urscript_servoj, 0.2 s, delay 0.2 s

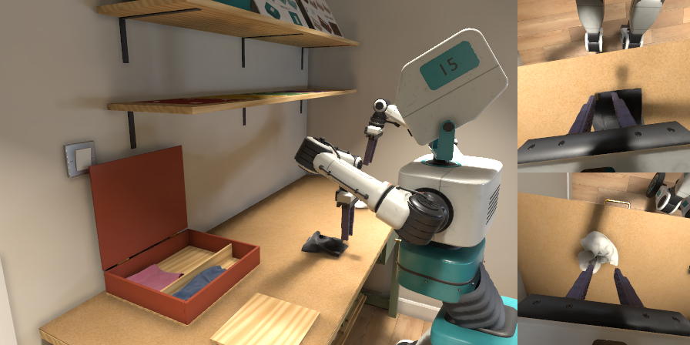R joints 111 65 -82 67 89 -108 -7, 497 -519 221, 18 2 -98, -16 99 0, 50. L joints 112 1 -106 96 112 -73 98, 364 -61 52, 0 0 -100, -17 99 0, 40. Torso joints 254. Base. Camera -179 1092 596, 62 -75 -25, -77 -63 -1
servoj([1.9407, 1.1375, -1.4360, 1.1721, 1.5503, -1.8874, -0.1196]) # right
rq_move(155) # right
servoj([1.9613, 0.0201, -1.8541, 1.6797, 1.9501, -1.2745, 1.7131]) # left
rq_move(176) # left
set_torso([0.254])
set_base([0.000, 0.000, 0.0000])

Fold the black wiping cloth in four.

servoj([1.9543, 0.0200, -1.8596, 1.6812, 1.9427, -1.2673, 1.7148]) # left
set_base([0.000, 0.000, 0.0004])
